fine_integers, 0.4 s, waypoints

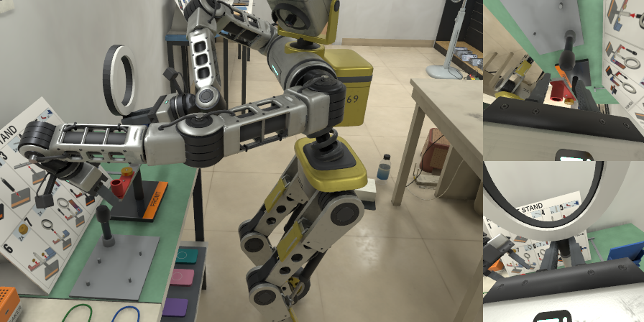R 487 97 1051, 95 -20 -26, -20 -98 1, 21. L 539 252 941, -33 -37 -87, 75 -67 0, 50. Base. Camera 324 1006 1472, -11 -85 -52, -99 12 1
48715,9727,105127,23803,-2350,18250,2138,53918,25181,94066,25979,11629,-6941,4956,0,0,0

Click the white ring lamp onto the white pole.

48701,9773,104173,23796,-2344,18258,0,53910,25183,94072,25979,11629,-6940,4956,0,-4,-1
